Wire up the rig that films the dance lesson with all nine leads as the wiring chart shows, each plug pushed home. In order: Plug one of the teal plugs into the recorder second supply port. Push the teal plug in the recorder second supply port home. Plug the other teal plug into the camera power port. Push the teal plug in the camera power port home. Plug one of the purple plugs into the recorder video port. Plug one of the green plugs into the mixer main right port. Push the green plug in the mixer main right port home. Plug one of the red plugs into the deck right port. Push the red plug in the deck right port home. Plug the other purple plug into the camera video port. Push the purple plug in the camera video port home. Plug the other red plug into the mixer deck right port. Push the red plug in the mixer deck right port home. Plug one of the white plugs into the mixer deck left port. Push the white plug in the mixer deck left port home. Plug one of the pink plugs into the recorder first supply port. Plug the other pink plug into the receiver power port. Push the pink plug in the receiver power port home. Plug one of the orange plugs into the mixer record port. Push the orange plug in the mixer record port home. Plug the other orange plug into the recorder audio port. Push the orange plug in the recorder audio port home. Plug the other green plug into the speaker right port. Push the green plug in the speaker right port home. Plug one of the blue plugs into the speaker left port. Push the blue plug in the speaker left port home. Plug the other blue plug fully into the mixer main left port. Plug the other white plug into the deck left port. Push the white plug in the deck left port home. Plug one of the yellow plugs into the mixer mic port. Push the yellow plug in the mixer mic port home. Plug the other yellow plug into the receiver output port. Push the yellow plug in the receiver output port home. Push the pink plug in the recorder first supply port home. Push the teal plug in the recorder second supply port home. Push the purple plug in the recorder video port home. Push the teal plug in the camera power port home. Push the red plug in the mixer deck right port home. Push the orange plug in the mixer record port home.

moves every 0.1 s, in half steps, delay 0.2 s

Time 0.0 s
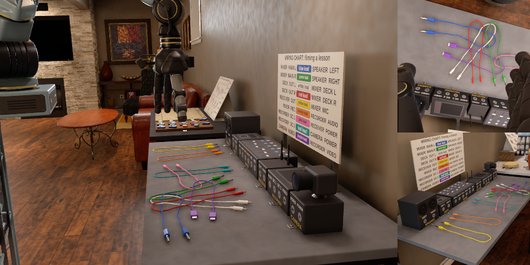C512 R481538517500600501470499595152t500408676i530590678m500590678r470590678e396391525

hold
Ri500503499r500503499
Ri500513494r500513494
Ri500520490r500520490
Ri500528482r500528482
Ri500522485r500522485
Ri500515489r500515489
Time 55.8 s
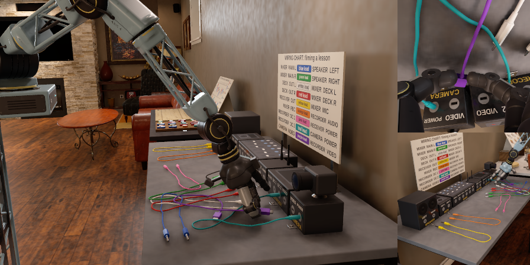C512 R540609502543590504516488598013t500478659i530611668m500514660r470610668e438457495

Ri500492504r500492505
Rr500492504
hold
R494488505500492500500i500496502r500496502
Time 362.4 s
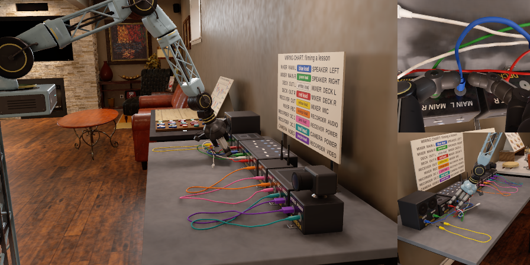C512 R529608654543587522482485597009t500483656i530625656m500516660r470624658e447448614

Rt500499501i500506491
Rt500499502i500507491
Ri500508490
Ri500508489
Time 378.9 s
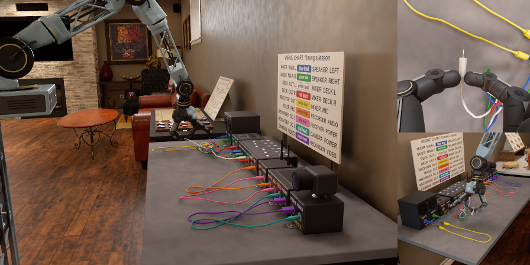C512 R480596691500595532593488536004t500483658i530626656m500511660r470625657e435434623

R525492510494546498500
R523492509496546499500
R524494507496546499500
R527494504497546498500
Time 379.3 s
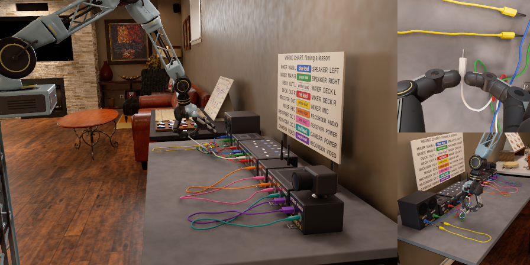C512 R486595693511596527599488503004t500483658i530626656m500511660r470625657e425434635

R527494504497546498500
R528494502498546499500
R529496501498546499500
R530498499500546497500
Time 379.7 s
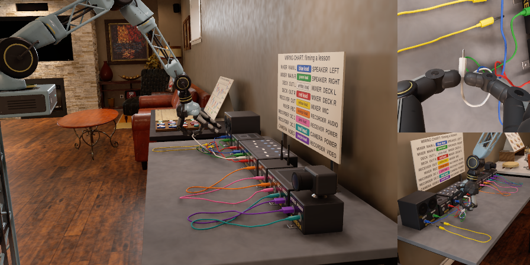C512 R492594694518596520594488469004t500483658i530626656m500511660r470625657e415436647

R528498498500546497500
R531496495501548498500
R530498492502548497500
R532500493502546494500
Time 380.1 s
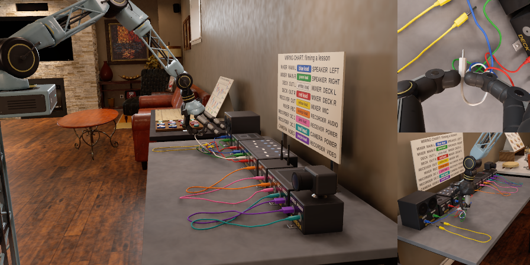C512 R498593693524596513578488439004t500483658i530626656m500511660r470625657e407442658

R533500494502546494500
R536502494502546494500
R541504490503544492500
R544510489504542488500e474566540
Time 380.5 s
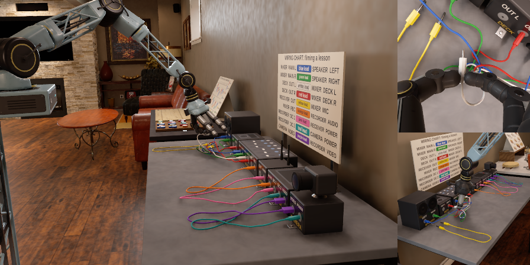C512 R505593692530595505552488415004t500483658i530626656m500511660r470625657e401451666

R547514489505542486500
R542524493505534486500
R539532493506526487500
R529542493507516490500
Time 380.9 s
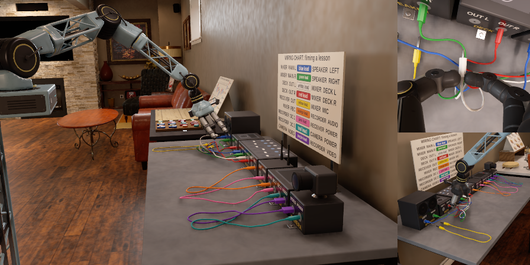C512 R515595689537593498522489403004t500483658i530626656m500511660r470625657e397465673

R521546498507508493500
R513540499508504496500
R510532500507502497500
R506516499
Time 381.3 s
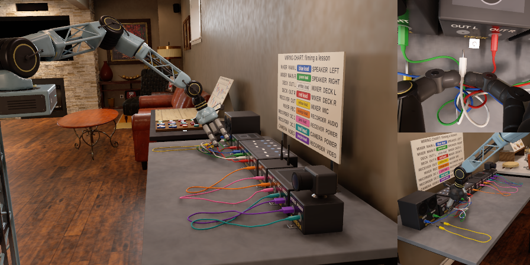C512 R521604689542591498511492401004t500483659i530626656m500511660r470625657e401473674

hold
hold
hold
R516500501
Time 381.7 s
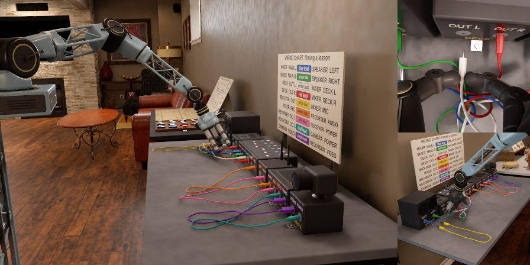C512 R522607689542591499510494401004t500483658i530626656m500511660r470625657e402474673

R529498503
R529500503
R523500502
R516498501
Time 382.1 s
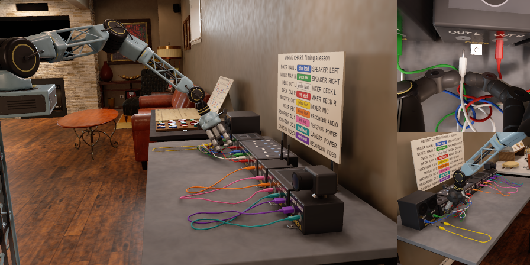C512 R525607689542591499510495401004t500483659i530626656m500511660r470625657e405476672

R513498499
R507498500
hold
hold
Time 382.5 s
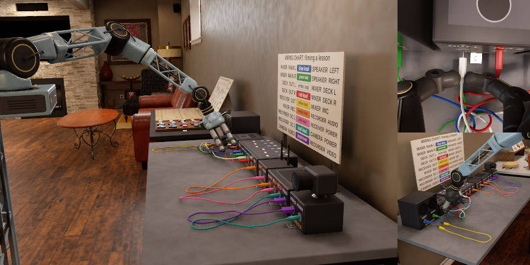C512 R529607690542591499510495401004t500483658i530626656m500511660r470625657e406478671

R504500501
R509500501
R513500502501502498500
R514500500
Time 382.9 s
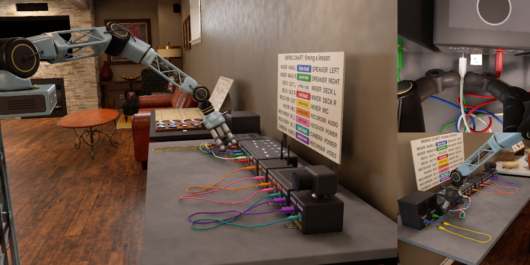C512 R529607690542591499510495401004t500483658i530626656m500511660r470625657e407478671

hold
hold
hold
hold
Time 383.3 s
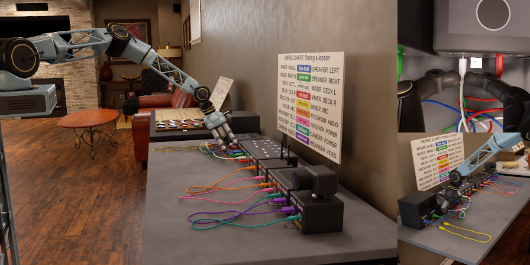C512 R531607690543590500510495401004t500483659i530626656m500511660r470625657e407479671

Rt500507496m500490494r500501499
Rt500502499m500496498
Rt500499500m500501500r500499500
hold
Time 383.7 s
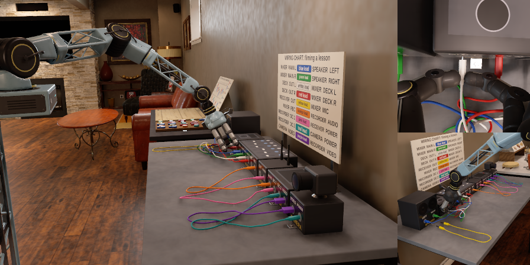C512 R531607690543590500510495401004t500483658i530626656m500510660r470625657e408479671

Rt500498500m500502500r500501499
hold
Rt500497500m500503500
Rt500498500
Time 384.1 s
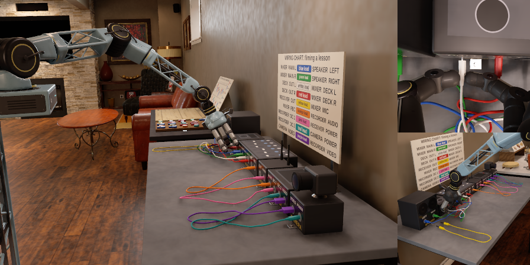C512 R531607690543590500510495401007t500482659i530626656m500512660r470621660e408479671

Rt500499500
Rr500502498
Rt500501500m500501500
Ri500499501m500502500
R498500499t500502500
R491500499497502500500r500503497
R484502499493504500500
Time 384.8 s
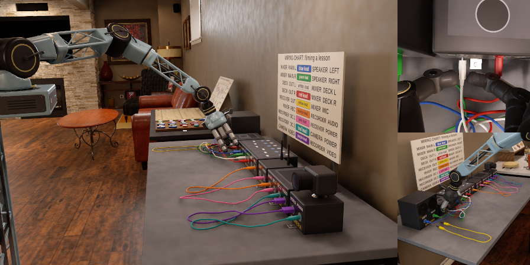C512 R531607690543590500510495401011t500481658i530626656m500515660r470622660e408479671

R481504499491504499500
R483506500491504499500r500504496
R490510498490504500500
R493514500488504499500
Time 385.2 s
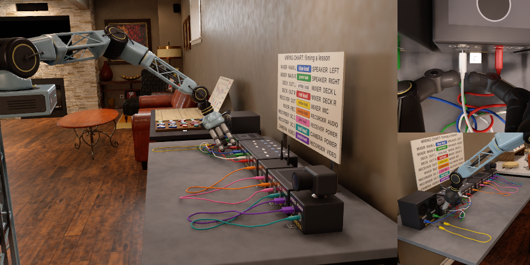C512 R528608689543590494507490401010t500482658i530625657m500516661r470622660e402483674

R497510500r500503497
hold
R501498498500500500500
hold
